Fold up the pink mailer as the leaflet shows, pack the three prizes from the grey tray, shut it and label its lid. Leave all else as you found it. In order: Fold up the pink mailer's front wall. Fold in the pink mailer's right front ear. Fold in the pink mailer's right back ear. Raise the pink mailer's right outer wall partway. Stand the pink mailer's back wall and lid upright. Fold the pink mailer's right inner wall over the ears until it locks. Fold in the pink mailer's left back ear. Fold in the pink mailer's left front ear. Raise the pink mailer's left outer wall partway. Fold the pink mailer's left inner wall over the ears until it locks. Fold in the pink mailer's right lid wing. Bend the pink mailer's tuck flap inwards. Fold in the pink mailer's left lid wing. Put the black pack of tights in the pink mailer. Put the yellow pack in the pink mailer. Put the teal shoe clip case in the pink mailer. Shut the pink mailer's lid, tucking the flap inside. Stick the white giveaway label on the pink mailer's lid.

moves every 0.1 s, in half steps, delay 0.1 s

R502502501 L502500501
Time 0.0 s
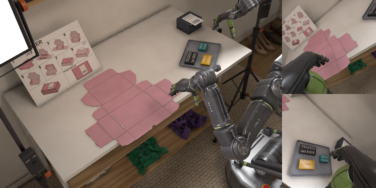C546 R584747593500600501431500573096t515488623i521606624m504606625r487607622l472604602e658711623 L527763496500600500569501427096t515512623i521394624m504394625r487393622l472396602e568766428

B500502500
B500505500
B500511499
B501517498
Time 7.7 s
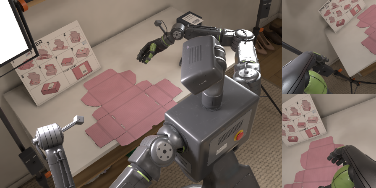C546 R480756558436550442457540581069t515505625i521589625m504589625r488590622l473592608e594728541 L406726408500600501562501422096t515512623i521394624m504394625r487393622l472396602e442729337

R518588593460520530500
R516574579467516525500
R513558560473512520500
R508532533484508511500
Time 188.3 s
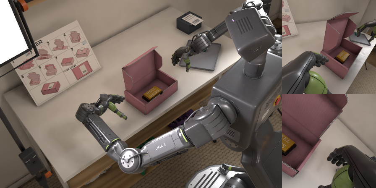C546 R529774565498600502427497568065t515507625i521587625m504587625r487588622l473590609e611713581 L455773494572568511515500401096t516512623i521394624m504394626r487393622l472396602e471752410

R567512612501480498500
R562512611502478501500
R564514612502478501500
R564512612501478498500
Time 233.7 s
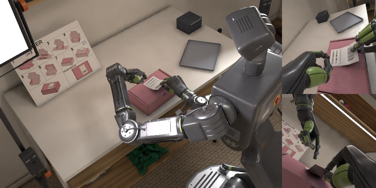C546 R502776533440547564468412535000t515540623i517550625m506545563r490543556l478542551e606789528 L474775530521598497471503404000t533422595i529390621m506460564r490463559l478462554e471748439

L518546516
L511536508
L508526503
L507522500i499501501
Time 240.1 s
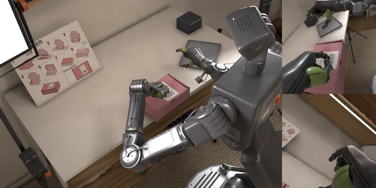C546 R527762564444557560461418542047t515504624i515589626m507543574r490540566l478539560e634772552 L500778506521598497469503405000t533422595i528391621m506460564r490463559l478462554e472754414

L512544511
L506532509
L494518515
L482514521
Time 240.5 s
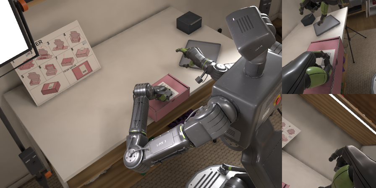C546 R527762563444557560461418542047t515504624i515589626m507543574r490540566l478539560e634772552 L502785509521598498468505405000t533422595i530390621m506460564r490463559l478462554e475758415

L475512527
L473512530
R500502500 L471510529
L473510527i495504502
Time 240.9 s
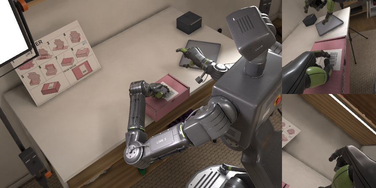C546 R527762563444557560461418542047t515504624i515589626m507543574r490540566l478539560e634772552 L498786515522598498468506405000t533422595i533387620m506460564r490463559l478462554e475759420

L471510526
L472510524i494505503
L481510516i494506503
Li493507503
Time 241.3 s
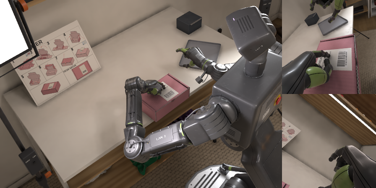C546 R527762563444557560461418542047t515504624i515589626m507543574r490540566l478539560e634772552 L493785520522598499468506406000t533422595i533387620m506460564r490463559l478462554e475758426

Li492508503
Li492509503
L498508496
L501482488495498504500i492510503
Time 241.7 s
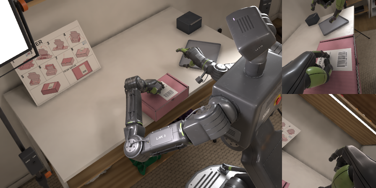C546 R527762563444557560461418542047t515504624i515589626m507543574r490540566l478539560e634772552 L493785521522598499468506406000t533422595i530387620m506460564r490463559l478462554e475758427

L509458477498500509500
L523462462511504518500i499504501
L532482447522510531500i504496499
L537494440525512536500i505494499
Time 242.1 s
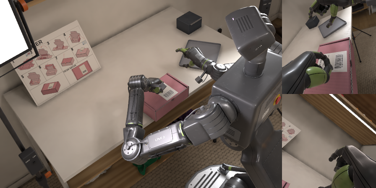C546 R527762564444557560461418542047t515504624i515589626m507543574r490540566l478539560e634772552 L496779515512599504465507407000t533422595i524396623m506460564r490463559l478462554e473756422

L538496441528514536500i504495499
L537500443528514536500
L533508445525512533500
L521532458518510523500
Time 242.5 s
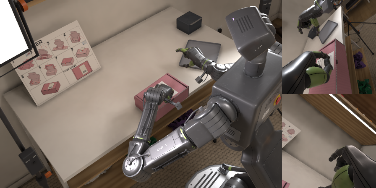C546 R527762564444557560461418542047t515504624i515589626m507543574r490540566l478539560e634772552 L503778503485596525453515413000t533422595i528390622m506460564r490463559l478462554e475756405

L507556478509506512500
L490562500
L477550518
L471528529
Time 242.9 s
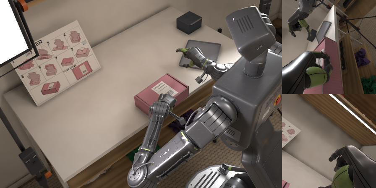C546 R527762563444557560461418542047t515504624i515589626m507543574r490540566l478539560e634772552 L503788500478593531449516416000t533422595i529390622m506460564r490463559l478462554e479757394

L469510532
L469502535
L471500533
L471500533i499499499
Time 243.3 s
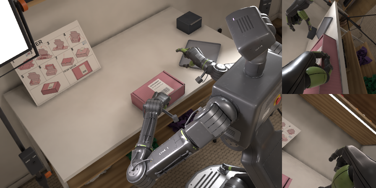C546 R527762563444557560461418542047t515504624i515589626m507543574r490540566l478539560e634772552 L496790507479593531448516416000t533422595i529390622m506460564r490463559l478462554e478759399

L471502533
L476502529i499500499
L482502521i499500500
L490502510
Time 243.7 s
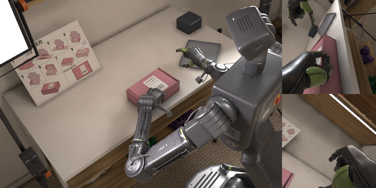C546 R527762564444557560461418542047t515504624i515589626m507543574r490540566l478539560e634772552 L490790513478593531448516416000t533422595i529390621m506460564r490463559l478462554e477759406

Li498501501
hold
hold
L498470476
L495440454
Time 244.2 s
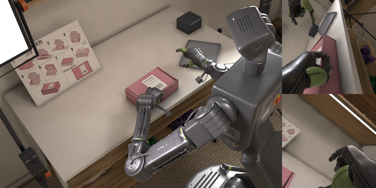C546 R527762564444557560461418542047t515504624i515589626m507543574r490540566l478539560e634772552 L489790514478593531448516416000t533422595i528390621m506460564r490463559l478462554e476759407

L480428450i501500500
L464430458
L448432466496494492500
L437438474492488484500
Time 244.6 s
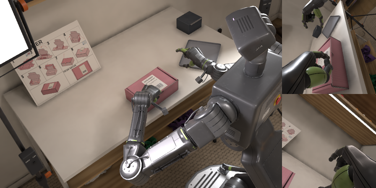C546 R527762563444557560461418542047t515504624i515589626m507543574r490540566l478539560e634772552 L485776505478593531449516416000t533422595i528391622m506460564r490463559l478462554e473749398

L430442480488484479500
L426444485485482476500
L437454488485482479500
L453466493488486483500
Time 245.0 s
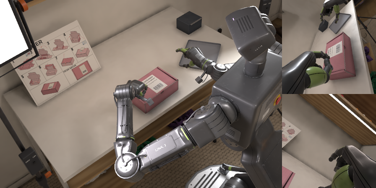C546 R527762563444557560461418542047t515504624i515589626m507543574r490540566l478539560e634772552 L470762499489597522461516409000t533422595i528391622m506460564r490463559l478462554e469741397

L475482497
L492494497500498497500
L501502498
hold
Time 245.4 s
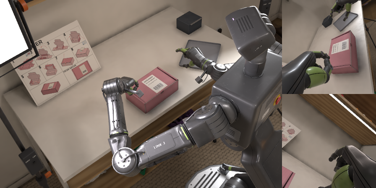C546 R527762564444557560461418542047t515504624i515589626m507543574r490540566l478539560e634772552 L464757498496599516468514406000t533422595i528391622m506460564r490463559l478462554e468738399

hold
hold
hold
L502502501
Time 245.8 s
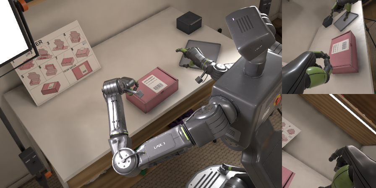C546 R527762564444557560461418542047t515504624i515589626m507543574r490540566l478539560e634772552 L464757498496599516468514406000t533422595i528391622m506460564r490463559l478462554e468739399

hold
L500502500
hold
hold
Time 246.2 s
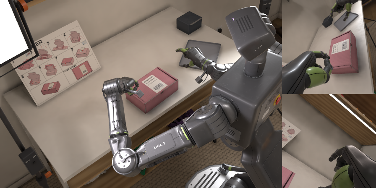C546 R527762564444557560461418542047t515504624i515589626m507543574r490540566l478539560e634772552 L464758498496599516468514406000t533422595i528391622m506460564r490463559l478462554e468739399

done
